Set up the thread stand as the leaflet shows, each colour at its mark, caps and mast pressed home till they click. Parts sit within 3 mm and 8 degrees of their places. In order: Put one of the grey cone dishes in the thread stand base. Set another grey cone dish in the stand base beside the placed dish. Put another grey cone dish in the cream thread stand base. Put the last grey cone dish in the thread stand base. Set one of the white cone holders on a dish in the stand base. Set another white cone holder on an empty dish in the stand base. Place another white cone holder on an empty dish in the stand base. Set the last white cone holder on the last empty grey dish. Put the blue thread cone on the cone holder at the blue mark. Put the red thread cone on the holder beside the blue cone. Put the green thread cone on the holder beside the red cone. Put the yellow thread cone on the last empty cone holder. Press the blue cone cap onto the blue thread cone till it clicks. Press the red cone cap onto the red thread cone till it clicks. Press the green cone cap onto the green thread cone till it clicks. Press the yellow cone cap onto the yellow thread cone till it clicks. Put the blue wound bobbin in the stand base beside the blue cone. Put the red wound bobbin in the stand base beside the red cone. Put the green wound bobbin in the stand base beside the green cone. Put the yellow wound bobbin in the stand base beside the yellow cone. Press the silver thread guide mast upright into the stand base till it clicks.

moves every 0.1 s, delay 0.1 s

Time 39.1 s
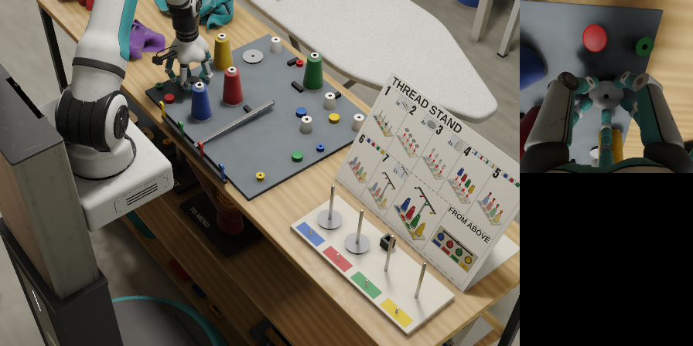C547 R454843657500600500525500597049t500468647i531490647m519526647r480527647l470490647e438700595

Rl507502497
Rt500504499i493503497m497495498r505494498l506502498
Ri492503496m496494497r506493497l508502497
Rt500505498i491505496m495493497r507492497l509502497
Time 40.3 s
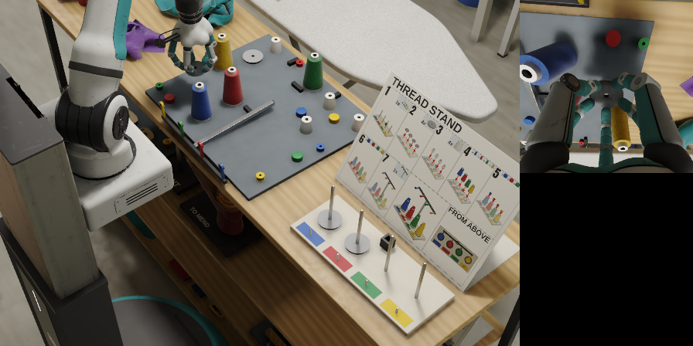C547 R459823650500600500525500597041t500473645i527488646m516523646r482524646l472492646e437689584

R530473459i482509490m489484490r513483490l519505490
R531478456t500513494i481510490m488483490r514482489l520505490
R531482455
R532486454
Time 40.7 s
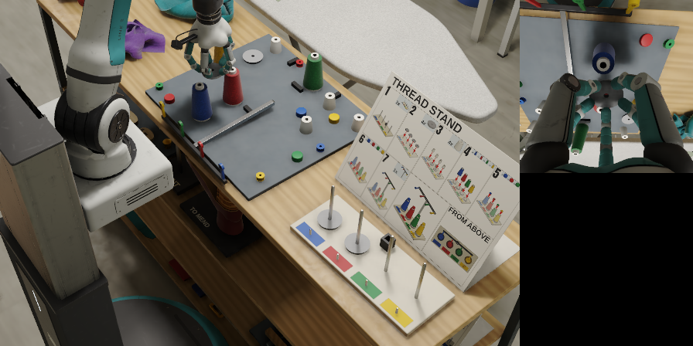C547 R472812633500600500525500597041t500473645i527488646m516523646r482524646l472492646e439679569

R533489453
R534491453
R534493453
R534494453
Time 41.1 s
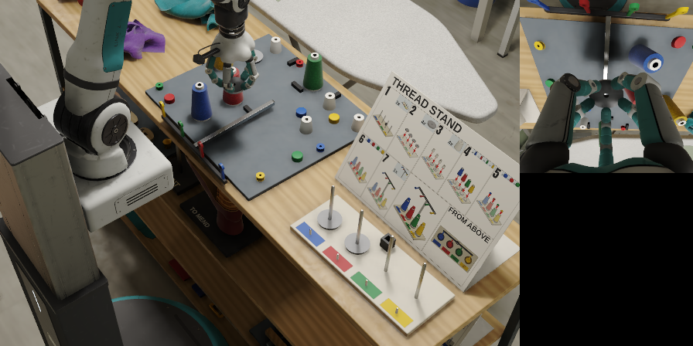C547 R488807611500600500525500597041t500473645i527488646m516523646r482524646l472492646e441674554

R534495453
R533495453
R533495453
R534495453
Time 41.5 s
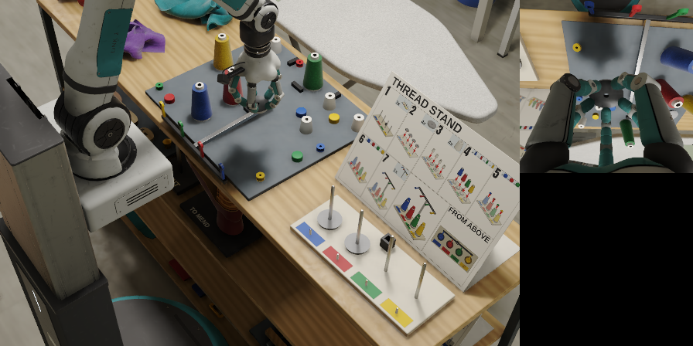C547 R501806594500600501525500597041t500473645i527488646m516523646r482524646l472492646e443673548

R534496452
R534496453
R534496453
R534495453
